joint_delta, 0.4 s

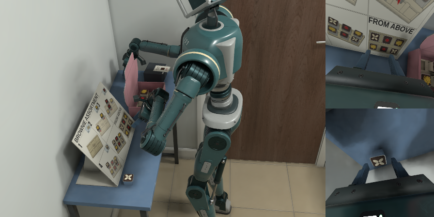R joints 31 21 -9 68 20 -73 4, 597 -353 52, 39 -4 -92, 7 100 -1, 64. L joints 31 39 -79 128 -3 -93 -93, 370 132 100, 65 9 -76, 14 -99 0, 52. Torso joints 493. Base. Camera -205 1414 1273, 25 -74 -62, -96 -27 -6

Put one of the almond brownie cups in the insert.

R509488495442495549489500 B500500500
